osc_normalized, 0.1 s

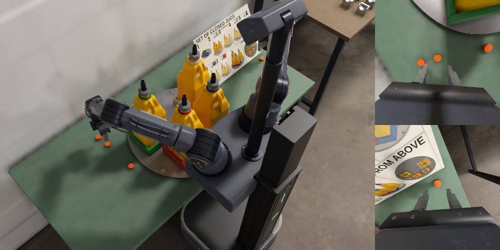R 419 -666 83, 0 0 -100, -39 -92 0, 46. L 574 330 83, 0 0 -100, -96 27 0, 46. Base. Camera -451 778 1620, 42 -41 -81, -70 -71 0

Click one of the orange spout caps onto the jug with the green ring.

[0.000, 0.000, 0.000, 0.000, 0.000, 0.000, 0.17, 0.001, -0.004, -0.045, 0.000, 0.000, 0.000, 0.17, 0.000, 0.000, 0.000]
